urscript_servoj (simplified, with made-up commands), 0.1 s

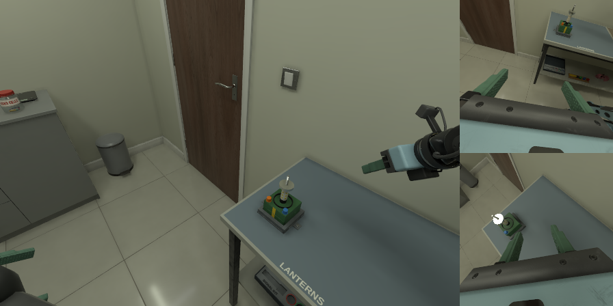R joints 88 40 -61 91 -114 72 18, 632 -199 295, 55 28 -79, 46 -89 0, 57. L joints -36 15 67 136 -79 73 -55, 201 447 199, 76 -37 -53, -45 -89 -3, 110. Torso joints 489. Base. Camera 135 27 628, 77 25 -58, 31 -95 0
right: servoj([1.5361, 0.7055, -1.0603, 1.5939, -1.9973, 1.2536, 0.3171])
right: rq_move(123)
left: servoj([-0.6293, 0.2608, 1.1765, 2.3680, -1.3800, 1.2718, -0.9541])
left: rq_move(0)
set_torso([0.489])
set_base([0.000, 0.000, 0.0000])

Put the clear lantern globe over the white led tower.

right: servoj([1.5891, 0.7615, -1.0261, 1.5816, -1.9694, 1.3226, 0.3366])
set_base([0.000, 0.000, -0.0002])
